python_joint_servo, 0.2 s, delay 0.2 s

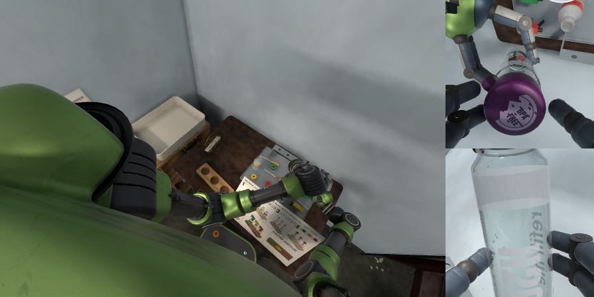R joints 24 5 66 79 -85 -61, 586 -203 291, 78 56 27, 28 -71 65, 49, tips 0 -33 145, 12 33 146, -12 33 146. L joints -48 14 102 -40 -94 -54, 534 -149 371, 55 -44 -71, 36 89 -28, 58, tips 0 35 146, 12 -44 147, -12 -35 146. Torso joints 803. Base. Camera 93 32 1043, 45 26 -86, 50 -87 0
right.servo_j([0.422, 0.090, 1.152, 1.376, -1.485, -1.073])
right.gripper.move(0.049)
right.move_thumb(0.000, -0.033, 0.145)
right.move_index(0.012, 0.033, 0.146)
right.move_middle(-0.012, 0.033, 0.146)
left.servo_j([-0.832, 0.237, 1.772, -0.696, -1.637, -0.939])
left.gripper.move(0.058)
left.move_thumb(0.000, 0.035, 0.146)
left.move_index(0.012, -0.044, 0.147)
left.move_middle(-0.012, -0.035, 0.146)
torso.move(0.803)
base.move(0.000, 0.000, 0.000)

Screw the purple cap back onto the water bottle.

right.gripper.move(0.034)
right.move_thumb(0.000, -0.005, 0.136)
right.move_index(0.012, 0.011, 0.140)
right.move_middle(-0.012, 0.009, 0.140)
left.servo_j([-0.832, 0.242, 1.767, -0.702, -1.635, -0.953])
left.gripper.move(0.049)
left.move_thumb(0.000, 0.028, 0.146)
left.move_middle(-0.012, -0.033, 0.146)
